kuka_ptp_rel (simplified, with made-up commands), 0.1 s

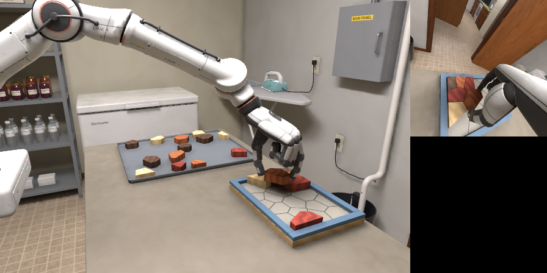R joints 13 51 65 -37 37 34, 848 -217 923, 0 1 -100, 79 -61 -1, 42, tips 21 24 177, 21 110 178, 9 64 89, -15 60 80, -32 60 73. Torso joints 554. Base. Camera 382 -844 1283, 35 88 -32, 93 -38 -2

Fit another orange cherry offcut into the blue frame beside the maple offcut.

PTP_REL {A1 0.29, A2 0.22, A3 -0.31, A4 0.25, A5 0.00, A6 -0.36}
GRIP(26.4)
